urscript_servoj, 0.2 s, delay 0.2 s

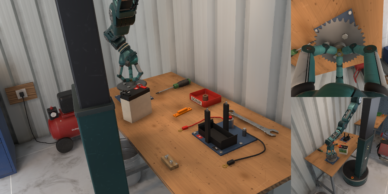R joints -94 43 28 -26 -102 -40, 98 449 94, 0 0 -100, -71 70 0, 16, tips 0 -16 135, 14 8 135, -14 8 135. Torso joints 830. Base. Camera -140 -801 573, 21 89 -41, 95 -28 -11
servoj([-1.6373, 0.7587, 0.4929, -0.4556, -1.7845, -0.7006])
rq_move(228)
set_thumb([0.000, -0.016, 0.135])
set_index([0.014, 0.008, 0.135])
set_middle([-0.014, 0.008, 0.135])
set_torso([0.830])
set_base([0.000, 0.000, 0.0000])

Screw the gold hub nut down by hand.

servoj([-1.6740, 0.5906, 0.8265, -0.6303, -1.7127, -1.1410])
rq_move(223)
set_thumb([0.000, -0.018, 0.136])
set_index([0.015, 0.009, 0.135])
set_middle([-0.015, 0.008, 0.136])
set_base([0.000, 0.000, -0.0003])
